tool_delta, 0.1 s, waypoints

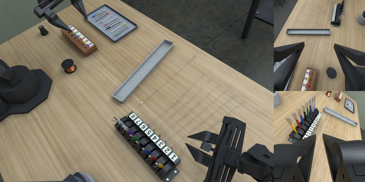R 60 505 199, -57 60 56, 40 -39 83, 14. L -251 416 582, 55 72 -42, -64 5 -77, 66. Camera 632, -11 81 58, 99 14 0

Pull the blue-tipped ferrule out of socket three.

R492503521507504473500 L500500500
